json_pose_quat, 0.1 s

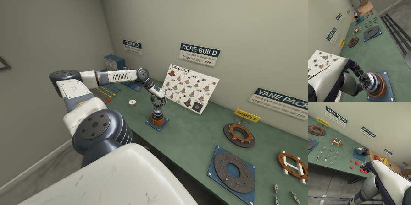R 342 -522 1266, 0 0 -100, 100 0 0, 96, tips 15 -12 123, 21 106 124, 4 106 125, -13 107 122, -28 104 102. L 374 456 1039, -1 0 -100, -68 73 1, 22, tips 15 -28 124, 24 -66 125, 6 -66 125, -10 -40 66, -22 -39 60. Base. Head 57 43. Camera 94 70 1512, 40 61 -69, 84 -54 0
{"right": {"position": [0.342, -0.522, 1.266], "rotation": [0.001, 0.707, 0.707, 0.000], "gripper": 0.096, "thumb": [0.015, -0.012, 0.123], "index": [0.021, 0.106, 0.124], "middle": [0.004, 0.106, 0.125], "ring": [-0.013, 0.107, 0.122], "little": [-0.028, 0.104, 0.102]}, "left": {"position": [0.374, 0.456, 1.039], "rotation": [0.005, 0.367, -0.930, -0.001], "gripper": 0.022, "thumb": [0.015, -0.028, 0.124], "index": [0.024, -0.066, 0.125], "middle": [0.006, -0.066, 0.125], "ring": [-0.010, -0.040, 0.066], "little": [-0.022, -0.039, 0.060]}, "base": [0.000, 0.000, 0.000], "head": [0.995, 0.756]}

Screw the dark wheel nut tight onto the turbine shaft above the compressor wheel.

{"right": {"position": [0.343, -0.523, 1.266], "rotation": [0.000, 0.707, 0.707, 0.000]}, "left": {"position": [0.375, 0.455, 1.039], "rotation": [0.005, 0.542, -0.841, 0.000], "index": [0.023, -0.066, 0.125], "ring": [-0.010, -0.040, 0.065], "little": [-0.021, -0.039, 0.060]}, "head": [0.993, 0.756]}
